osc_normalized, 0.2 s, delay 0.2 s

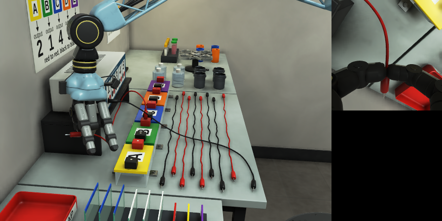R 766 585 119, 0 13 -99, -86 50 6, 0, tips 0 -13 156, 30 122 160, 0 9 158, -30 126 156. Base. Camera 214 1235 550, 39 -83 -39, -90 -44 2

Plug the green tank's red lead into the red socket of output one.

[-0.178, -0.204, 0.195, 0.115, 0.111, -0.109, 1.00, 0.000, 0.000, 0.000, 0.000, 0.000, 0.000, 0.000, 0.000, 0.000, 0.000, 0.000, 0.000, 0.000, 0.000, 0.000]
